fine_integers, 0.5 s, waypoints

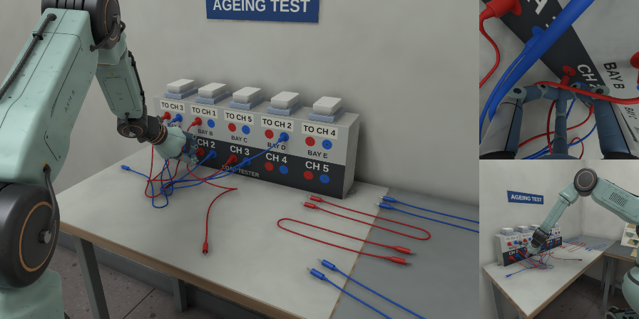R 593 302 52, 73 -4 -68, 28 -89 36, 0, tips 0 -8 132, 6 3 131, -6 7 134. Base. Camera -153 -468 546, 71 56 -43, 61 -79 -3
59277,30160,5249,26239,5991,11254,0,0,-772,13227,552,322,13117,-628,747,13397,0,0,0

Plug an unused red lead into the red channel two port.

60035,30105,4936,26217,6003,11247,0,0,424,12329,-845,-480,11919,972,-558,11803,11,4,-2
